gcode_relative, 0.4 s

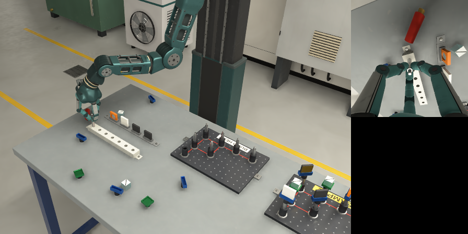R 468 -207 917, 0 0 -100, -70 71 0, 5, tips 0 -11 151, 10 6 151, -9 5 151. Base. Camera 1156 784 1768, -63 -51 -59, -64 77 2

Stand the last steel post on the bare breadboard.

G91 G1 X-9.6 Y33.8 Z32.1 A0.0 B0.0 C0.0 S17.2
